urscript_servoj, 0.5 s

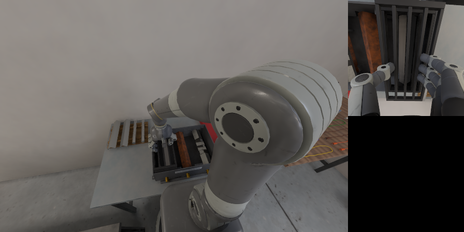R joints -5 1 18 133 -14 54 -81, 391 145 171, 0 1 -100, 1 100 1, 61, tips 0 -41 175, 30 43 178, 0 43 178, -30 43 178. Torso joints 743. Base. Camera 20 143 789, 68 -12 -72, -18 -98 0
servoj([-0.0928, 0.0191, 0.3141, 2.3141, -0.2408, 0.9347, -1.4090])
rq_move(153)
set_thumb([0.000, -0.041, 0.175])
set_index([0.030, 0.043, 0.178])
set_middle([0.000, 0.043, 0.178])
set_ring([-0.030, 0.043, 0.178])
set_torso([0.743])
set_base([0.000, 0.000, 0.0000])

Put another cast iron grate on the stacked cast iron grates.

servoj([-0.1344, 0.0743, 0.3459, 2.2983, -0.2458, 0.8855, -1.3098])
rq_move(178)
set_thumb([0.000, -0.013, 0.167])
set_index([0.030, 0.027, 0.175])
set_middle([0.000, 0.027, 0.175])
set_ring([-0.030, 0.027, 0.175])
